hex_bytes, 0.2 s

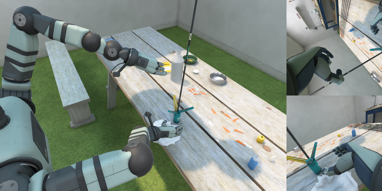R 121 709 625, 35 40 85, 93 0 -38, 62, tips 12 2 105, 18 77 106, 3 77 105, -10 77 102. L 51 410 642, 60 53 60, -71 0 70, 29, tips 13 -11 91, 13 -67 91, 5 -37 62, -9 -34 55. Camera 1571, -2 64 77, 100 3 0

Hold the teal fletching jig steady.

8018027398008008003B08008008008008008008008008008008008008007FB800800800800A53800800800800800800800800800800800800
